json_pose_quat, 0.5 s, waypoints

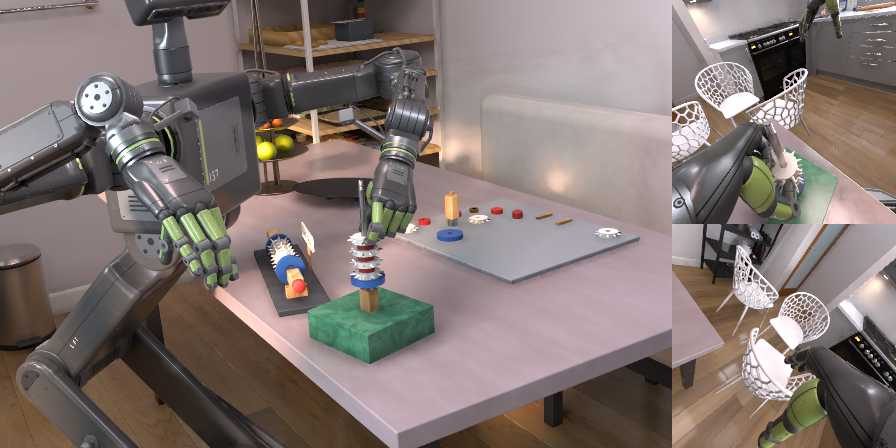R 299 -463 267, 0 0 -100, 94 -35 -1, 96, tips 15 -12 123, 21 106 124, 4 106 125, -13 107 122, -28 104 102. L 382 -83 169, -39 -18 -90, -42 91 0, 31, tips 16 -15 107, 16 -79 108, 6 -44 73, -10 -41 62, -21 -39 58. Base. Camera 816 -1284 604, -35 89 -30, 93 35 -8
{"right": {"position": [0.299, -0.463, 0.267], "rotation": [0.003, -0.821, -0.571, 0.001], "gripper": 0.096, "thumb": [0.015, -0.012, 0.123], "index": [0.021, 0.106, 0.124], "middle": [0.004, 0.106, 0.125], "ring": [-0.013, 0.107, 0.122], "little": [-0.028, 0.104, 0.102]}, "left": {"position": [0.382, -0.083, 0.169], "rotation": [0.217, 0.212, -0.952, 0.046], "gripper": 0.031, "thumb": [0.016, -0.015, 0.107], "index": [0.016, -0.079, 0.108], "middle": [0.006, -0.044, 0.073], "ring": [-0.010, -0.041, 0.062], "little": [-0.021, -0.039, 0.058]}, "base": [0.000, 0.000, 0.000]}

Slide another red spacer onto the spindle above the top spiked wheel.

{"right": {"position": [0.299, -0.462, 0.267]}, "left": {"position": [0.421, -0.048, 0.195], "rotation": [0.217, 0.219, -0.950, 0.047], "thumb": [0.016, -0.016, 0.107], "index": [0.016, -0.079, 0.107], "middle": [0.006, -0.044, 0.074], "ring": [-0.010, -0.041, 0.065], "little": [-0.021, -0.039, 0.059]}}
